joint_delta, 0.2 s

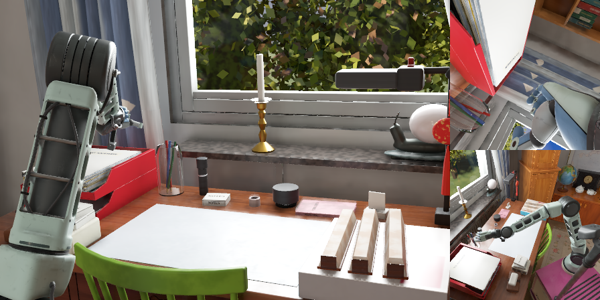R joints -35 24 39 100 34 -20 -123, 624 623 238, 86 40 -32, -41 91 2, 29, tips 13 10 91, 13 68 91, 5 36 63, -8 34 56, -18 33 50. Camera 291 -996 564, 34 91 -25, 93 -36 -5

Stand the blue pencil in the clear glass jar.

R507493512508515499492499t500500500i500500500m500500500r500500499l500500500
